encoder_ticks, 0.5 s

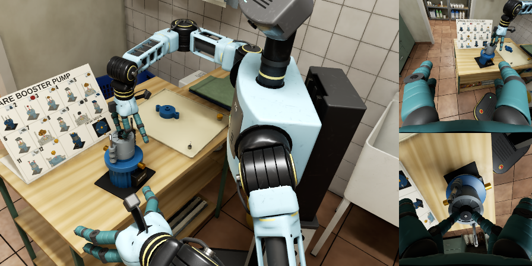R joints 91 44 -93 109 -91 87 114, 444 -144 999, 1 0 -100, -65 76 -1, 112, tips 18 -92 116, 19 93 115, -19 18 131, -19 -17 130. L joints -20 40 66 132 -65 92 -116, 339 335 1182, 59 -68 -43, -73 -68 8, 112, tips 19 66 131, 19 -66 131, -19 -66 131, -19 66 131. Torso joints 742. Base. Camera 220 686 1670, -1 -78 -62, -100 -4 8
3084,2554,988,3293,1017,3042,3346,112,18,-92,116,19,93,115,-19,18,131,-19,-17,130,1817,2504,2797,3554,1304,3090,727,112,19,66,131,19,-66,131,-19,-66,131,-19,66,131,742,0,0,2048

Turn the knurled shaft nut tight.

3076,2527,999,3292,1016,3053,3933,112,18,-92,115,19,93,114,-19,4,125,-19,-2,125,1818,2503,2798,3555,1305,3091,728,112,19,66,131,19,-66,131,-19,-66,131,-19,66,131,742,0,0,2048
